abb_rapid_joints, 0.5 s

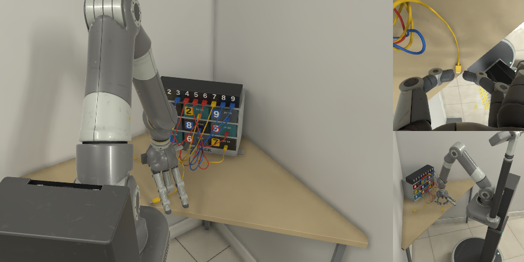R joints -7 38 -11 124 18 26 114, 475 -6 62, -5 4 -100, -82 -57 1, 16, tips 0 -20 158, 30 124 157, 0 19 160, -30 123 158. Torso joints 813. Base. Camera -419 -239 955, 80 10 -59, 12 -99 -1
MoveAbsJ [-7.2,38.4,-10.7,124.1,17.6,26.1,114.4], vmax, fine, tool0;
g_MoveTo 15.6;
Set_thumb [0.0,-20.4,158.2];
Set_index [30.3,124.1,157.4];
Set_middle [0.0,18.5,160.0];
Set_ring [-30.3,123.4,158.2];
Set_torso [812.8];
Set_base [0.0,0.0,0.0];

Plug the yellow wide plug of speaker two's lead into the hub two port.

MoveAbsJ [-5.9,41.5,-9.0,123.6,19.5,22.9,113.6], vmax, fine, tool0;
g_MoveTo 15.3;
Set_thumb [0.0,-20.2,158.2];
Set_index [30.3,124.4,157.2];
Set_middle [0.0,18.3,160.6];
Set_ring [-30.3,125.4,156.9];
Set_base [0.2,0.0,0.0];
